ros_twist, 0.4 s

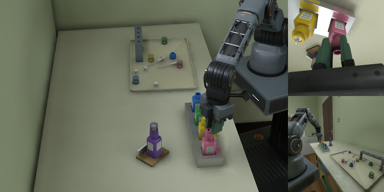R 497 365 129, 6 1 -100, -20 98 -1, 18. Base. Camera 1086 1373 1082, -27 -76 -58, -93 36 -3

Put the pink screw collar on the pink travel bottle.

twist: {linear: {x: -0.002, y: -0.005, z: 0.002}, angular: {x: 0.00, y: 0.00, z: 0.00}}
gripper: {position: 0.000}
cmd_vel: {linear: {x: 0.000, y: 0.000}, angular: {z: 0.000}}
